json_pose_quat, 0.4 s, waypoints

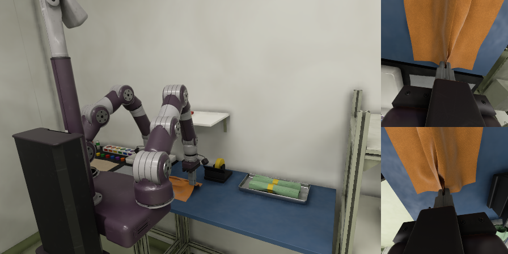R 454 -91 876, 0 0 -100, 100 1 0, 4. L 448 152 875, 0 0 -100, -100 -2 0, 3. Base. Camera -502 -695 1480, 82 51 -27, 51 -86 -6
{"right": {"position": [0.454, -0.091, 0.876], "rotation": [0.001, -0.704, -0.710, -0.001], "gripper": 0.004}, "left": {"position": [0.448, 0.152, 0.875], "rotation": [0.001, -0.715, 0.699, 0.002], "gripper": 0.003}, "base": [0.000, 0.000, 0.000]}

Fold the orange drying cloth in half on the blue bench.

{"right": {"position": [0.437, -0.100, 0.924], "rotation": [0.004, -0.706, -0.708, 0.005], "gripper": 0.006}, "left": {"position": [0.432, 0.142, 0.923], "rotation": [-0.005, -0.715, 0.699, 0.004], "gripper": 0.001}}
